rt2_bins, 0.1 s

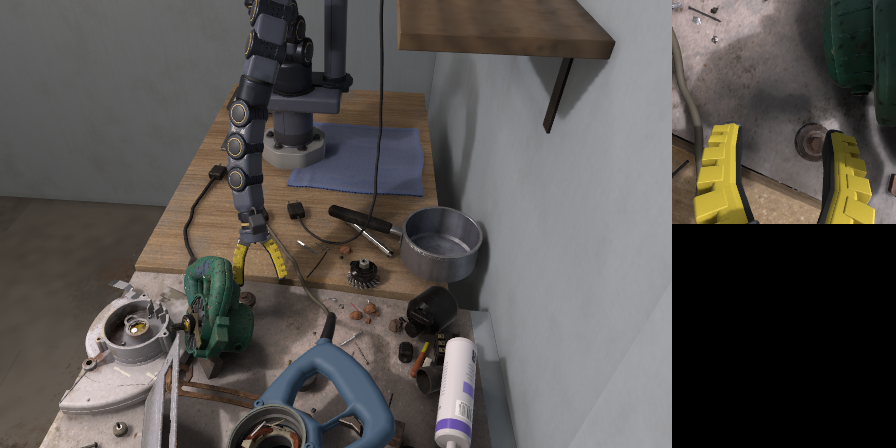R 501 11 53, 52 18 -83, 28 -96 -4, 54. Camera 1140 189 710, -77 -5 -64, -8 100 2

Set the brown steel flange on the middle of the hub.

0 128 123 127 126 126 121 103
